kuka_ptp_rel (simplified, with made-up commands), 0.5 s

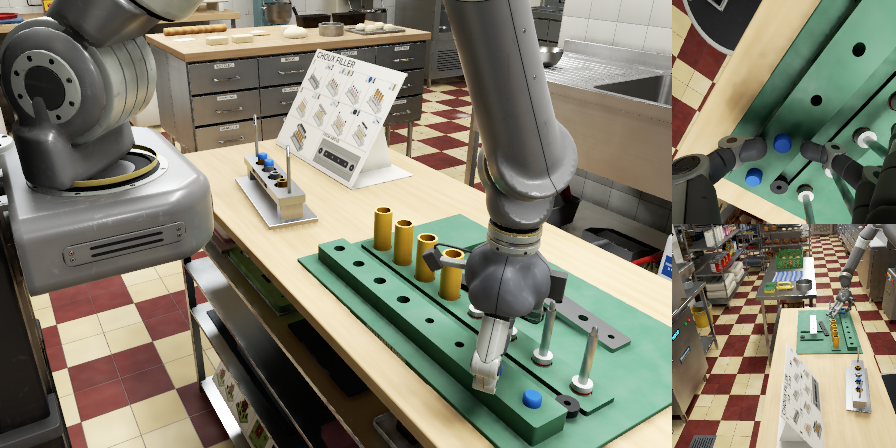R joints 40 42 9 117 -22 25 -58, 457 -245 888, 0 0 -100, 83 55 0, 36, tips 0 -31 158, 30 125 157, 0 28 160, -30 122 159. Torso joints 868. Base. Camera -19 -650 1375, 46 78 -44, 86 -51 0

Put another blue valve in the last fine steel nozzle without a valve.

PTP_REL {A1 -0.06, A2 0.49, A3 -0.14, A4 -0.17, A5 -0.03, A6 -0.38, A7 0.16}
GRIP(26.8)
SET_thumb({thumb_x 0.0, thumb_y 4.9, thumb_z -0.1})
SET_middle({middle_x 0.0, middle_y -4.9, middle_z 0.1})
SET_ring({ring_x 0.0, ring_y -1.6, ring_z 1.6})
